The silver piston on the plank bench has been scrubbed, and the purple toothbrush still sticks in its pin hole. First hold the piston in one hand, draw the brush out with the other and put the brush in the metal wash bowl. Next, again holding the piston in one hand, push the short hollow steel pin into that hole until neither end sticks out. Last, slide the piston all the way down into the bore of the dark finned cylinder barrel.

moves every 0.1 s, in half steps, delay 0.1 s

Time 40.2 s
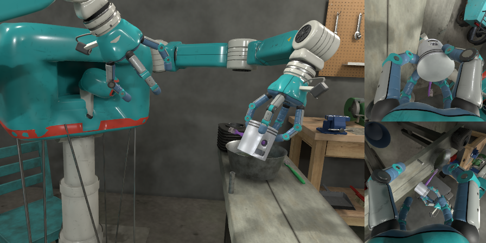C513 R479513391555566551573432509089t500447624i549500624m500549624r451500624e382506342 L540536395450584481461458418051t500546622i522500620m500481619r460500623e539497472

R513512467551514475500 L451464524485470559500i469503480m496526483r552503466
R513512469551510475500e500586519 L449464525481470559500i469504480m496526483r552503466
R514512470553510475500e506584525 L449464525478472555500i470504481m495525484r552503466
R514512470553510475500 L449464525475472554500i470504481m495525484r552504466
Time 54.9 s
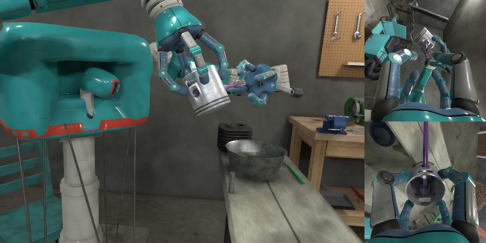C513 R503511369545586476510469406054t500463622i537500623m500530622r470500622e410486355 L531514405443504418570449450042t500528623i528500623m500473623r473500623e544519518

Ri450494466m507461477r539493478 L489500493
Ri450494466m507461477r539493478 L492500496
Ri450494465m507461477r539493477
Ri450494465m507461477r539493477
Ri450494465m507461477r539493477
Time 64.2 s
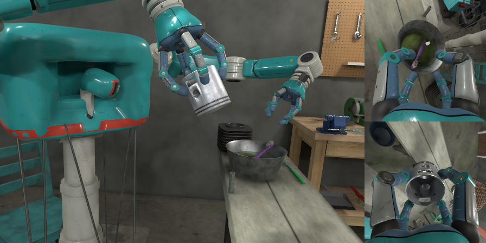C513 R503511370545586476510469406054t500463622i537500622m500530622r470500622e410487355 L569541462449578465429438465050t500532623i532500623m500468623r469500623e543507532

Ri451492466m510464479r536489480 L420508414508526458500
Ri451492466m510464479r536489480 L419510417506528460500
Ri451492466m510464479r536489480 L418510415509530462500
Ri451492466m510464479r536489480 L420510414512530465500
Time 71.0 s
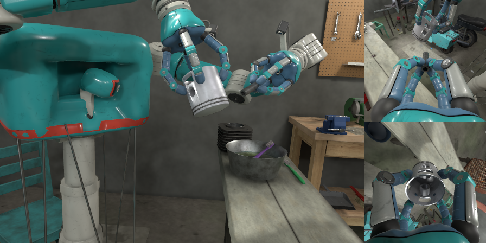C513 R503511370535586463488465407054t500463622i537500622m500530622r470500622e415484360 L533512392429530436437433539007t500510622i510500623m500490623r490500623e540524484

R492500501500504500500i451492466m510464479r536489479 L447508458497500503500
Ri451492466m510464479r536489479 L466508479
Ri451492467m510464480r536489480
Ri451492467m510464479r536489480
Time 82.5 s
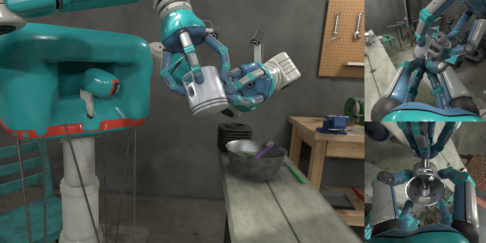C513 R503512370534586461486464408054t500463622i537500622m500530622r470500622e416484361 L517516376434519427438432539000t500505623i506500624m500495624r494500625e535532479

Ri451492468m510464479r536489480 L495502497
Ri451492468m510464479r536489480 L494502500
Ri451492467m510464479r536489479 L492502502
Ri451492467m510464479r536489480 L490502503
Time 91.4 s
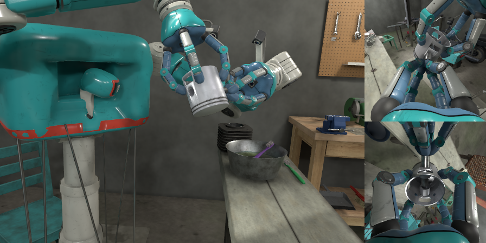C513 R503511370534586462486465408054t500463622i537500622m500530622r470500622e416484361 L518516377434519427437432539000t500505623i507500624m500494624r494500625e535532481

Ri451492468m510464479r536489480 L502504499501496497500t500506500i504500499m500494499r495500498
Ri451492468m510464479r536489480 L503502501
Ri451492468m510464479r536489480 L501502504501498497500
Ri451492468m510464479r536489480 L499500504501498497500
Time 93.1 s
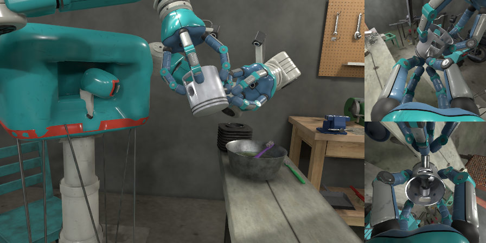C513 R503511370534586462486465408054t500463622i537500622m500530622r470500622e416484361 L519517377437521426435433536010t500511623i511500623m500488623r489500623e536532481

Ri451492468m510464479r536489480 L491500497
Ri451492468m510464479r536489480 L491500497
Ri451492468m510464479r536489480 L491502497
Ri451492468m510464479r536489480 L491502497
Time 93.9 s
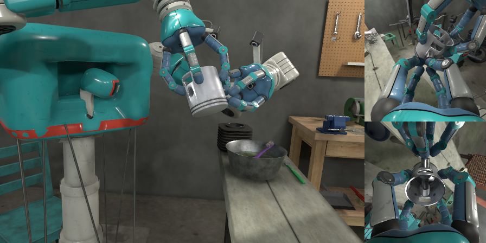C513 R503512370533586461486464408054t500463622i537500622m500530622r469500622e416484361 L517517376437521425435433537008t500509622i511500623m500488623r489500623e535532480

Ri451492467m510463479r536489480 Lt500503502
Ri451492467m510463479r536489480 Lt500504502
Ri451492467m510463479r536489480
Ri451492468m510463479r536489480
Ri451492468m510463479r536489480 L492500501t500505502
Ri451492467m510463479r536489480 L494502502t500505503
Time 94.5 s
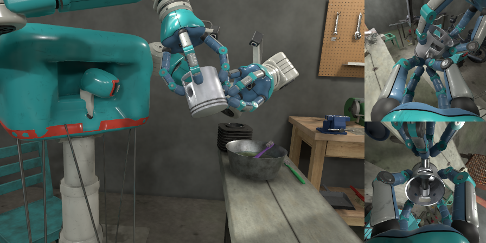C513 R503512370533586461485464408054t500463622i537500622m500530622r469500622e416484361 L517517375437521425435433537008t500509622i511500623m500488623r489500623e535532480

Ri451492467m510463479r536489480 L496502501
Ri451492467m510463479r536489480 L498502501t500505503
Ri451492467m510463478r536489479 L496502501
Ri451492468m510463479r536489480 L496502499
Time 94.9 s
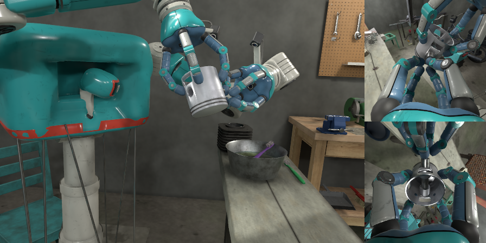C513 R503512370533586461486464408054t500463622i537500622m500530622r470500622e416484361 L518518376437521425435433537010t500512624i511500623m500488623r489500623e535532481

Ri451492468m510464479r536489480
Ri451492468m510464479r536489480 L494502500t500503501
Ri451492467m510463479r536489480 L493502498t500502500
Ri451492467m510464479r536489480 L493504498
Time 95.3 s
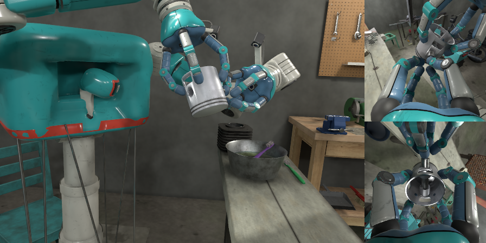C513 R503512370533586461486464408054t500463622i537500622m500530622r470500622e416484361 L518518376437521425435433537011t500513624i511500623m500488623r489500623e535532481

Ri451492468m510463479r536489480 Lt500501500
Ri451492468m510464479r536489480 L493502498
Ri451492467m510464479r536489480 L491500497
Ri451492467m510463479r536489480 L489500497t500499500
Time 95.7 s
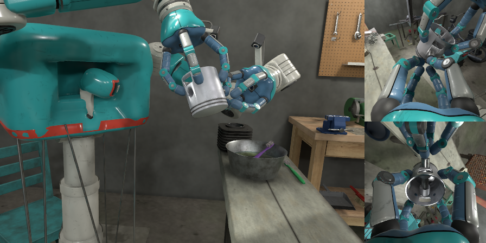C513 R503512370533586461486464408054t500463622i537500622m500530622r469500622e416484361 L518518375437521426435433537011t500513624i511500623m500488623r489500623e535532480

Ri451492468m510463479r536489480 L487498498
Ri451492468m510463479r536489480 L487498498
Ri451492468m510463479r536489480
Ri451492467m510463479r536489480 L489500499
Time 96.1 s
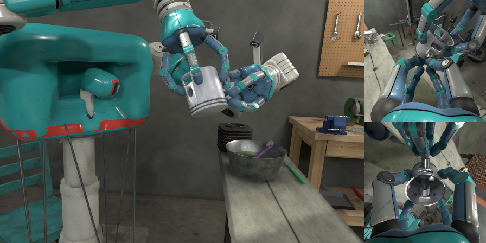C513 R503512370533586461485464408054t500463622i537500622m500530622r469500622e416484361 L518518375437521425435433537008t500510622i511500623m500488623r489500623e535532480

Ri451492467m510463479r536489480
Ri451492467m510463479r536489480 Lt500503502
Ri451492468m510463479r536489480 Lt500504502
Ri451492468m510463479r536489480 L494502500
Ri451492467m510463479r536489480 L497500503t500505502
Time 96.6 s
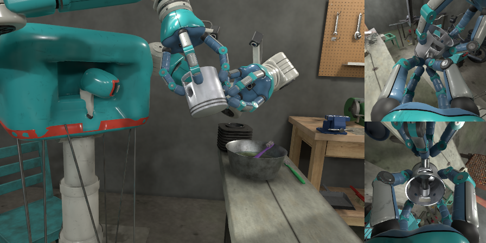C513 R503512370533586461485464408054t500463622i537500622m500530622r469500622e416484361 L517517375437521425435433537008t500510622i511500623m500488623r489500623e535532480

Ri451492467m510463479r536489480 L500500506
Ri451492468m510463479r536489480 L502498506
Ri451492468m510464479r536489480 L502498506t500503502
Ri451492468m510464479r536489480 L501498504t500502501
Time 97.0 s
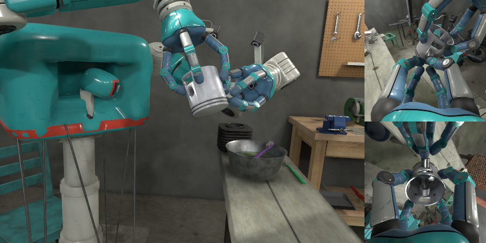C513 R503511370534586462486464408054t500463622i537500622m500530622r470500622e416484361 L519517377437521426435433537012t500514624i511500623m500488623r489500623e536532481

Ri451492468m510464479r536489480 Lt500498499
Ri451492468m510464479r536489480 L494500500
Ri451492468m510464479r536489480
Ri451492468m510464479r536489480 L491500499
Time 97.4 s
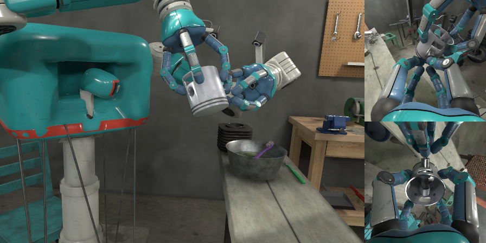C513 R503511370534586462486465408054t500463622i537500622m500530622r470500622e416484361 L519517377437521426435433536010t500512623i511500623m500488623r489500623e536532481

Ri451492468m510464479r536489480 L491500499t500499500
Ri451492468m510464479r536489480 L491500499
Ri451492468m510464479r536489480 L493500498
Ri451492468m510464479r536489480 L493500498
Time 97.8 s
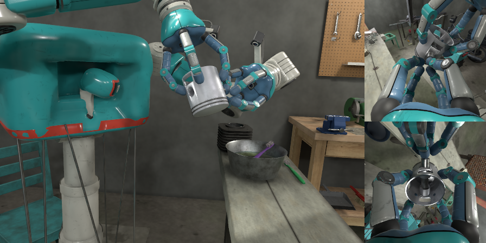C513 R503511370534586462486465408054t500463622i537500622m500530622r470500622e416484361 L518517376437521426435433537010t500511623i511500623m500488623r489500623e535532481

Ri451492468m510464479r536489480 L491502499
Ri451492468m510464479r536489480 L491502499
Ri451492468m510464479r536489480 L491502497
Ri451492468m510464479r536489480 L491500497
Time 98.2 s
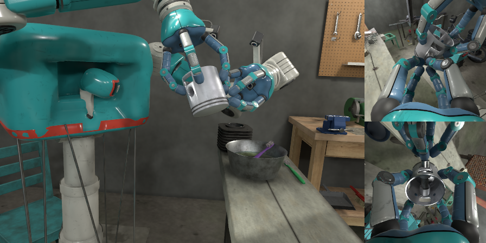C513 R503511370534586462486465408054t500463622i537500622m500530622r470500622e416484361 L517517376437521425435433537009t500511623i511500623m500488623r489500623e535532480

Ri451492468m510464479r536489480
Ri451492468m510464479r536489480 L494500500
Ri451492468m510464479r536489480
Ri451492468m510464479r536489480
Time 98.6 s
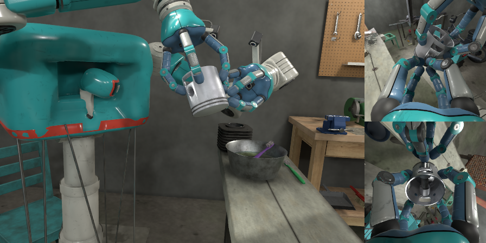C513 R503511370534586462486465408054t500463622i537500622m500530622r470500622e416484361 L517517375437521426435433537009t500511623i511500623m500488623r489500623e535532480

Ri451492468m510464479r536489480
Ri451492468m510464479r536489480 L494500500
Ri451492468m510464479r536489480 L491498497
Ri451492468m510464479r536489480 L490498495
Ri451492468m510464479r536489480 L490498495
Ri451492468m510464479r536489480 L488500495
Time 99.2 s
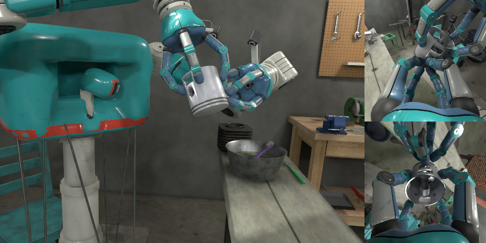C513 R503511370534586462486465408054t500463622i537500622m500530622r470500622e416484361 L516517374437521426435433536009t500511623i511500623m500488623r489500623e535531479

Ri451492468m510464479r536489480 L488500495
Ri451492468m510464479r536489480 L488500495
Ri451492468m510464479r536489480 L488498495
Ri451492468m510463479r536489480
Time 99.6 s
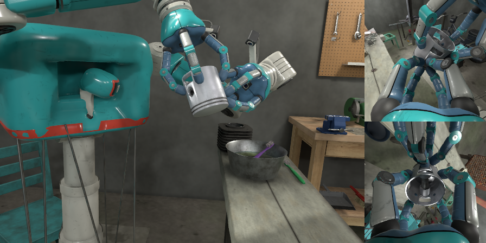C513 R503511370534586462486464408054t500463622i537500622m500530622r470500622e416484361 L515517373437521425435433536009t500511623i511500623m500488623r489500623e534531479

Ri451492468m510463479r536489480 L491498499
Ri451492468m510463479r536489480
Ri451492468m510463479r536489480
Ri451492468m510463479r536489480 Lt500502500i503500500m500498500r496500501
Ri451492468m510463479r536489480 L502498508t500511500i511500500m500490500r487500500
Ri451492467m510463478r536489480 L517498520t500519500i519500500m500481500r475500500
Ri451492468m510464479r536489480 L533498531t500525500i526500501m500475500r470500499
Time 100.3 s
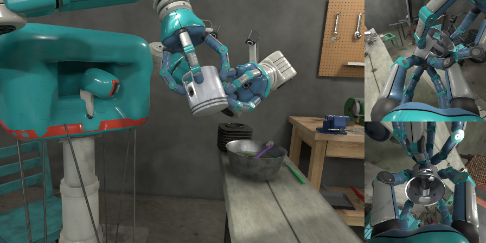C513 R503511370534586462486465408054t500463622i537500622m500530622r470500622e416484361 L517517375437521426435433536025t500520623i518500623m500482623r480500623e535531480

Ri451492468m510464479r536489480 L544498541t500527500i529500501m500471500r471500500
R491500511494490494500i451492468m510464479r536489480 L547498550503502503500t500527500i529500500m500471500r474500500
R487504525488480487500i451492468m510464479r536489480 L546498559507506510500
R483506539481468481500i451492468m510464479r536489480e494504494 L534498567514510519500
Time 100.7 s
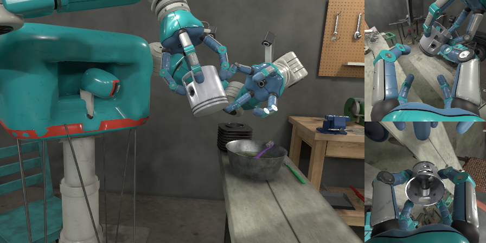C513 R503512373540583461491461408054t500463622i537500622m500530622r470500622e414485359 L527517385435520427438430536087t500551624i549500624m500451624r449500623e538531487

R480506550475460474500i451492468m510464479r536489480 L519498574519514526500t500504499
R480508555476454470500i451492468m510464479r536489480 L506496573522518531500
R480510557477452467500i451492468m510464479r536489480 L499498570523520533500
R481510554480452464500i451492468m510464479r536489480 L494498567525520532500
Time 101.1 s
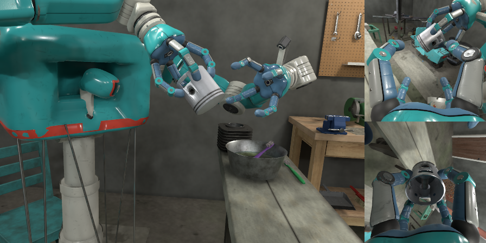C513 R500513384569564466510445417054t500463622i537500622m500530622r470500622e406488352 L530516401423515439460413530096t500555623i554500623m500446623r445500623e540531495

R480508555484452461500i451492468m510464479r536489480 L494498567527520531500
R480508555488452462500i451492468m510464479r536489480 L494498567529522531500
R481510554492452461500i451492468m510464479r536489480e479556488 L494500567530522528500e503498510
R483510552496452459500i451492468m510464479r536489480 L486498563529522526500e500504521
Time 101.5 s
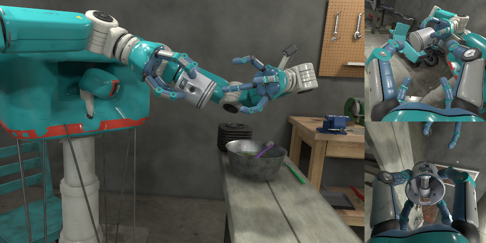C513 R498514397592538490520433428054t500463622i537500622m500530622r470500622e396500346 L530515416412507454485402514096t500555623i554500623m500446623r445500623e540532500

R483508552497452459500i451492468m510464479r536489480 L478498557527522525500
R483510552500454460500i451492468m510464479r536489480 L463500535521516519500
R485506547503456463500i451492468m510464479r536489480 L449498506509508510500
R485508540505462469500i451492468m510464479r536489480 L448500489
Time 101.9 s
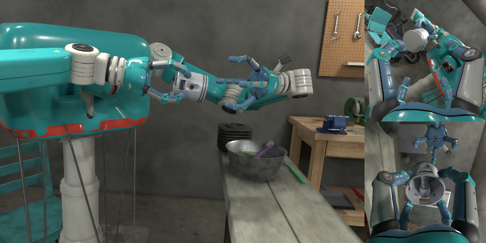C513 R495516408597511523523427436054t500463622i537500622m500530622r470500622e387517345 L523515424407500464500400501096t500555623i554500623m500446623r445500623e539535504

R488506529505472475500i451492468m510464479r536489480 L458500488
R491502518502484487500i451492468m510464479r536489480 L475500493502500499500
Ri451492468m510464479r536489480
Ri451492468m510464479r536489480 L494500500
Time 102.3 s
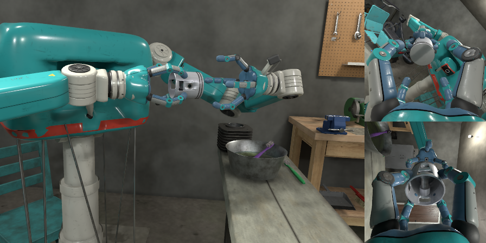C513 R494516413593499536524426437054t500463622i537500622m500530622r470500622e384525346 L518515422406500465500400500096t500555623i554500623m500446623r445500623e539536504

Ri451492468m510464479r536489480
R496500499i451492468m510464479r536489480
Ri451492468m510464479r536489480
R496500501501500497500i451492468m510464479r536489480
R498498501i451492468m510464479r536489480
Ri451492468m510464479r536489480
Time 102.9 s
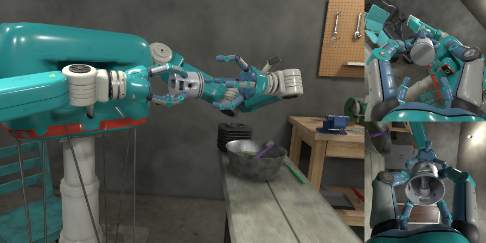C513 R494516413593499536523426437054t500463622i537500622m500530622r470500622e385526347 L518515422406500465500400500096t500555623i554500623m500446623r445500623e539536504

Ri451492468m510464479r536489480
Ri451492468m510464479r536489480
Ri451492468m510464479r536489480
Ri451492468m510464479r536489480 L487500498t500491500i495500500m500505500r505500500
Ri451492468m510464479r536489480 L469502489
Ri451492468m510464479r536489480 L452504482499502498500t500493500i495500500r505500500
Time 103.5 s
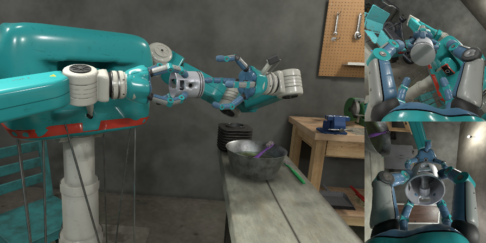C513 R494516413593499536523426437054t500463622i537500622m500530622r470500622e385526347 L517515422406500465500400500091t500551623i553500623m500447623r447500623e538537504

Ri451492468m510464479r536489480 L441504479t500499500i495500500m500505500r505500500
Ri451492468m510464479r536489480 L438504478i495500500m500505500r505500500
Ri451492468m510464479r536489480 L448504481i495500500m500505500r505500500
Ri451492468m510464479r536489480 L460504487t500499500i495500500m500505500r505500500
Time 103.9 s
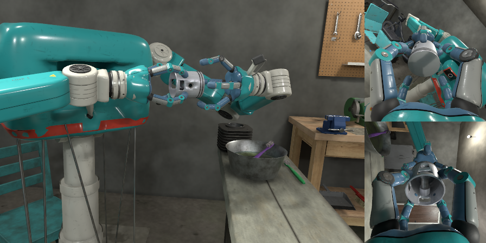C513 R494516413593499536523426437054t500463622i537500622m500530622r470500622e385526347 L505516417406500466500400500082t500548623i547500623m500453623r453500623e537539500

Ri451492468m510464479r536489480 L479502492499500498500t500497500i495500500m500505500r505500500
Ri451492468m510464479r536489480 Lt500495500i495500500m500505500r505500500
Ri451492468m510464479r536489480 Lt500495500i495500500m500505500r505500500
Ri451492468m510464479r536489480 L494500502t500495500i495500500m500505500r505500500
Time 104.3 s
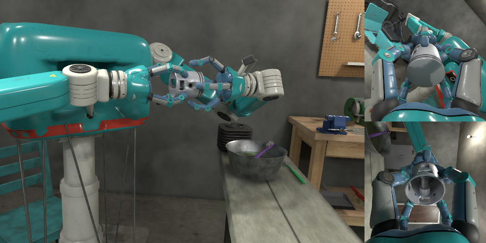C513 R494516413593499536523426437054t500463622i537500622m500530622r470500622e385526347 L502516416406501466499400500073t500544623i542500623m500458623r458500623e536540500

Ri451492468m510464479r536489480 Lt500495500i495500500m500505500r505500500
Ri451492468m510464479r536489480 Lt500495500i495500500m500505500r505500500
Ri451492468m510464479r536489480 Lt500495500i495500500m500505500r505500500
Ri451492468m510464479r536489480 Lt500495500i495500500m500505500r505500500
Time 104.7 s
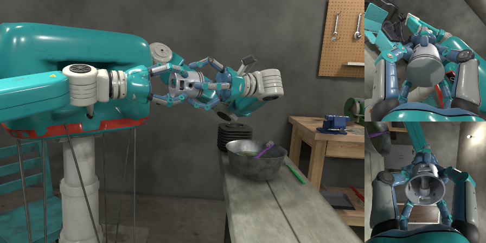C513 R494516413593499536523426437054t500463622i537500622m500530622r470500622e385526347 L502516416406501466499400500063t500539623i536500623m500463623r463500623e536540500

Ri451492468m510464479r536489480 Lt500495500i495500500m500500499r499500500
Ri451492468m510464479r536489480 Lt500495500i500500499m500499500r499500500
Ri451492468m510464479r536489480 Li494500499m500506499r506500499
Ri451492468m510464479r536489480 Lt500482494i473500490m500529490r529500490
Ri451492468m510464479r536489480 Lt500470485i457500475m500546474r545500476
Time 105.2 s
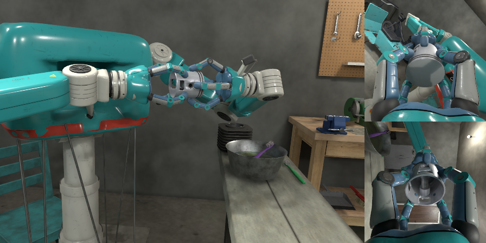C513 R494516413593499536523426437054t500463622i537500622m500530622r470500622e385526347 L502516416406501466499400500057t500534623i534500623m500463623r464500623e536540500

Ri451492468m510464479r536489480 Lt500464479i452500466m500550465r549500467
Ri451492468m510464479r536489480
Ri451492468m510464479r536489480 Lt500466480i453500467m500549466
R494500500500500500500t501524492i464496484m505474489r525496490
Rt500504499i493499499m501495499r504499499
Rt500499500i501500500m500501500r499500500
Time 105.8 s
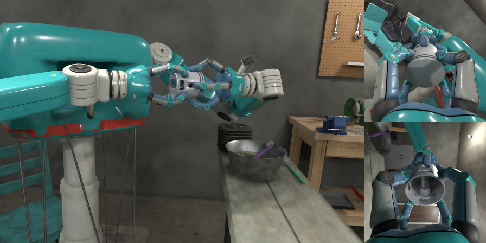C513 R494516413593499536524426437056t500462622i538500623m500531623r469500623e385526347 L502516416406501466499400501053t500532622i532500622m500465623r466500623e536540500

Rt500498500i502500500m500502500r498500500
Rt500497500i503500500m500503500r497500500
Rt500495500i505500500m500508500r492500500
R496502499t500488500i511500500m500517500r483500500
Rt500491500i508500500m500514500r485500500
